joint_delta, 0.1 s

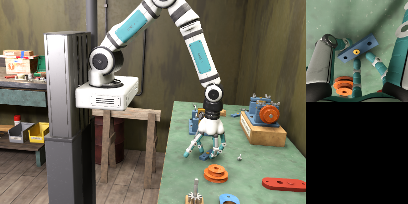R joints 10 37 118 1 25 23, 506 -74 20, 0 0 -100, 84 -55 0, 42, tips 0 -29 147, 113 -37 129, 17 24 147, -17 24 147, -113 -36 129. Torso joints 755. Base. Camera 383 -1161 528, -10 96 -28, 99 11 4

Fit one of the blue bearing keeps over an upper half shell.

R500506497499498501499t500500500i500500500m500501500r500501500l500500500 B500500500
